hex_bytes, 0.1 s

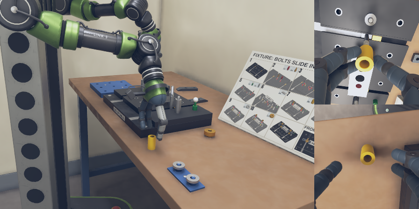R 4 348 770, 0 100 0, -46 0 89, 70, tips 0 -44 145, 12 43 147, -12 43 147. L -21 237 1181, -1 100 -2, 85 2 53, 14, tips 0 16 145, 12 -16 146, -12 -15 147. Base. Camera 413, 2 33 94, 100 -5 0

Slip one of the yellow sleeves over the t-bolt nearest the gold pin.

80080080080080080070380080080080080080080080080080180281F8077FA801FFF800800800800800800800800800800800800
